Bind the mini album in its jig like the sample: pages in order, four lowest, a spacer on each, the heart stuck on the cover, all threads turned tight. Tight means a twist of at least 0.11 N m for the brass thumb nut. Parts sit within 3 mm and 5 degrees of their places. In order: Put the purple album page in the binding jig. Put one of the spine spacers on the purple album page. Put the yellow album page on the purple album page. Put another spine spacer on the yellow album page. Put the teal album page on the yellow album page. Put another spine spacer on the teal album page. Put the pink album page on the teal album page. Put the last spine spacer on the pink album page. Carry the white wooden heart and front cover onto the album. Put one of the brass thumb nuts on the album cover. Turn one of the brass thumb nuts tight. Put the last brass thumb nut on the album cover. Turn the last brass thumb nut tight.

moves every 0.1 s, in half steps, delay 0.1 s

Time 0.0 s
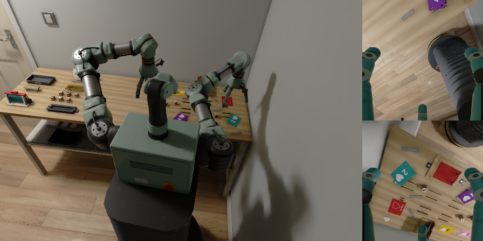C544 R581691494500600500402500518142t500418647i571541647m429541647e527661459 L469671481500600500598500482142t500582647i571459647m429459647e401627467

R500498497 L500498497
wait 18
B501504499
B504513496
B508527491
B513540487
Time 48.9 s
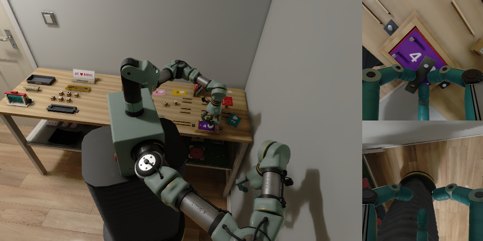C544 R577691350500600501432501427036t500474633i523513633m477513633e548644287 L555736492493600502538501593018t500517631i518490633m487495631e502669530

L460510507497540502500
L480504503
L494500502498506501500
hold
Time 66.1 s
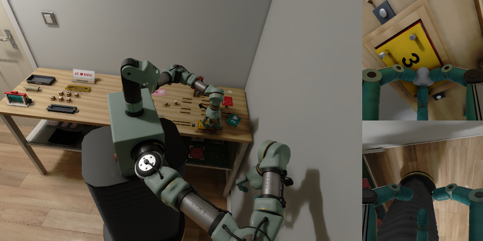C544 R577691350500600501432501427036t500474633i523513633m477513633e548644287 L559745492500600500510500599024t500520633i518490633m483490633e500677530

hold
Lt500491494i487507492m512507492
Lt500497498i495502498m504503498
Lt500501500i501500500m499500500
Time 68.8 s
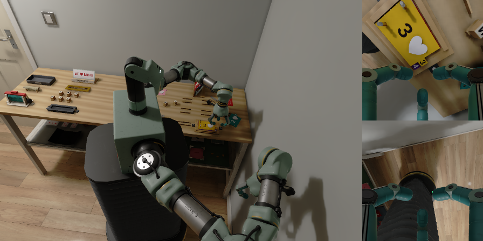C544 R576691341500600500423500436036t500474633i523513633m477513633e539644282 L573735485500600500522500598036t500526633i522487633m477487633e520672530

B509504476
hold
hold
hold
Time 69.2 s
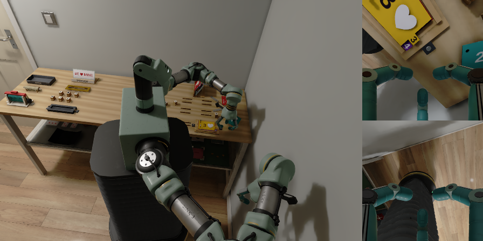C544 R574691338500600501420501439036t500474633i523513633m477513633e535644280 L578734481500600500526500596036t500526633i522487633m477487633e527671530

hold
hold
hold
hold
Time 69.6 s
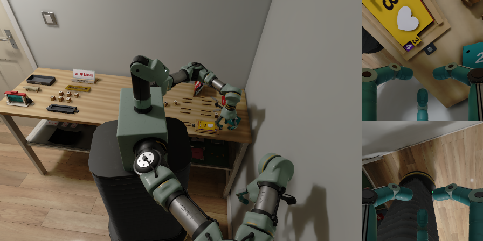C544 R575691338500600501420500439036t500474633i523513633m477513633e535644280 L579735481500600500526500597036t500526633i522487633m477487633e527671530

hold
L494492532500474500500
L492488570500444500500
L490486619500404500500
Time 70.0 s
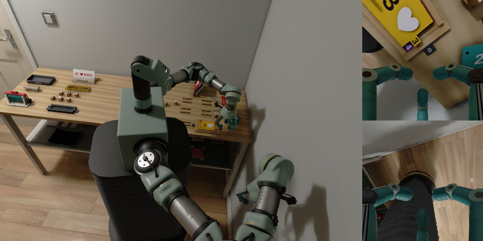C544 R575691337500600501421501439036t500474633i523513633m477513633e535644280 L578734485500600500515500599036t500526633i522487633m477487633e525671531

R500498503 L487486651499378498500
L485492669500360500500
L482500675500354500500
L483512673500352500500
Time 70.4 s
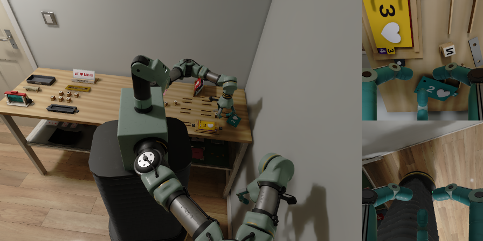C544 R575691338500600501420501439036t500474633i523513633m477513633e535644280 L576733511500600500445500584036t500526633i522487633m477487633e512672540

L483524663500356500500
L487536628502382499500
L491542586502416499500
L495534544502456499500
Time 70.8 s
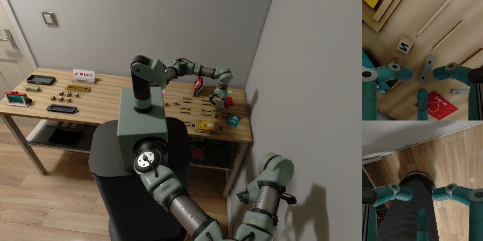C544 R575691338500600500420501439036t500474633i523513633m477513633e535644280 L574737533500600499405500532036t500526633i522487633m477487633e505675543

hold
hold
hold
L498496497500500500500
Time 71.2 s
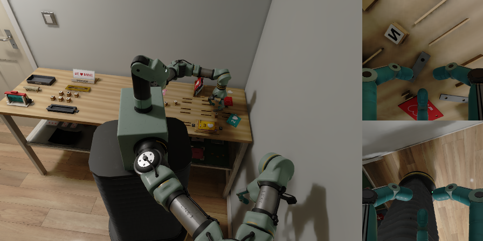C544 R575691338500600500420500439036t500474633i523513633m477513633e535644280 L574741536500600500402500519036t500526633i522487633m477487633e503677543

hold
L500504497
L505520496500502500500
L506532495
L505534496
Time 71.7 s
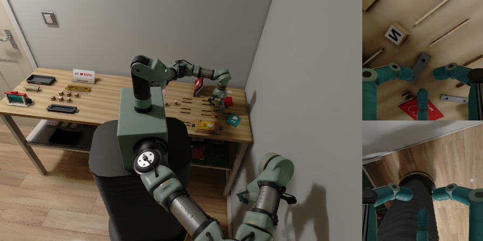C544 R575691338500600500421501439036t500474633i523513633m477513633e535644280 L575743536500600500402500519036t500526633i522487633m477487633e504678543

L503528498
L499520498
L499512498
L497508500
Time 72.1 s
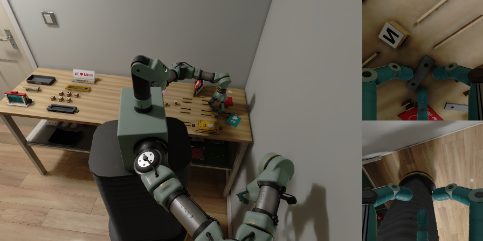C544 R575691338500600500421500439036t500474633i523513633m477513633e535644280 L575747536500600500402500519036t500526633i522487633m477487633e505680542

hold
hold
hold
Lt500494500i496502500m504502500
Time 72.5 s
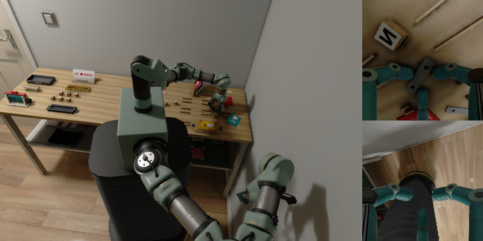C544 R575691338500600500421500439036t500474633i523513633m477513633e535644280 L575749536500600500402500519036t500526633i522487633m477487633e505681542

Lt500493500i495503500m505503500
hold
Lt500496499i495503499m505503499
Lt500497500i495503500m505503500
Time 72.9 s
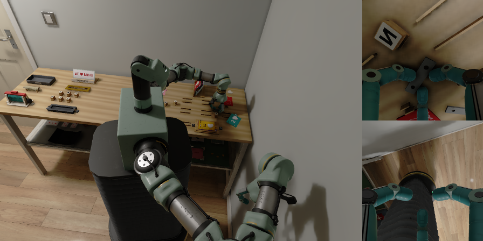C544 R575691338500600500420500439036t500474633i523513633m477513633e535644280 L575749536500600500402500520024t500519633i517490633m482490633e505681542

Lt500502500i499500500m505503500
Lm505502499
Lm506502499
Lt500499499i498501498m502500498
